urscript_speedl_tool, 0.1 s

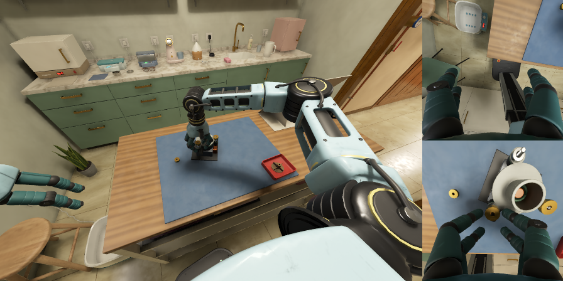R -51 460 405, 0 100 0, 93 0 36, 30, tips 19 -23 131, 19 23 131, -19 22 131, -19 -22 131. L -329 282 82, 0 100 0, 88 0 47, 112, tips 19 66 131, 19 -66 131, -19 -66 131, -19 66 131. Base. Head -28 47. Camera 577, 0 73 69, 100 0 0

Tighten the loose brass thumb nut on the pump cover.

speedl(in_tool([0.000, 0.000, 0.000, 0.00, 0.00, 0.00]), a=5) # right
rq_move(187) # right
set_thumb([0.000, 0.000, 0.000]) # right
set_index([0.000, 0.000, 0.000]) # right
set_middle([0.000, 0.000, 0.000]) # right
set_ring([0.000, 0.000, 0.000]) # right
speedl(in_tool([0.000, 0.000, 0.000, 0.00, 0.00, 0.00]), a=5) # left
rq_move(0) # left
set_thumb([0.000, 0.000, 0.000]) # left
set_index([0.000, 0.000, 0.000]) # left
set_middle([0.000, 0.000, 0.000]) # left
set_ring([0.000, 0.000, 0.000]) # left
set_base([0.000, 0.000, 0.00])
set_head([0.00, 0.00])
